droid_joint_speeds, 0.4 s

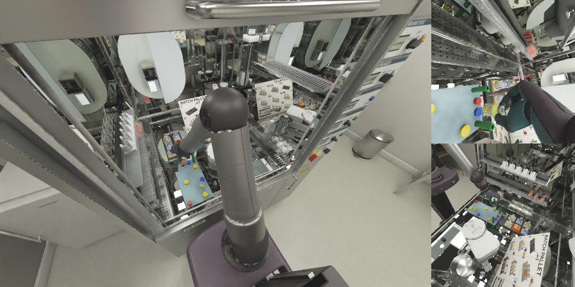R joints 1 30 11 114 20 -8 -64, 575 69 143, 28 -33 -90, 76 65 0, 8, tips 15 29 125, 16 60 126, 6 44 65, -9 41 57, -21 41 53. Torso joints 747. Base. Camera 15 120 784, 63 -29 -72, -42 -91 0

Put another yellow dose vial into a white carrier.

[-0.53, 0.41, -0.58, -0.86, 0.08, 0.49, 0.20, 1.00, 0.003, 0.001, -0.003, 0.000, 0.000, 0.000, 0.000, 0.001, -0.003, -0.001, 0.002, -0.003, -0.001, 0.003, -0.002, 0.000, 0.000, 0.000, 0.000]
